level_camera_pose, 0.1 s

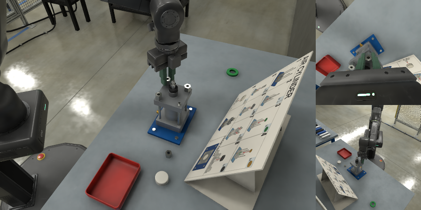R 10 497 538, 0 100 0, 83 0 56, 18. Base. Camera 660, -3 76 65, 100 4 0
R502624385500600500583500556018 B500500500

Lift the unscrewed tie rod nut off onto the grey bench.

R502624385500600500582500557000
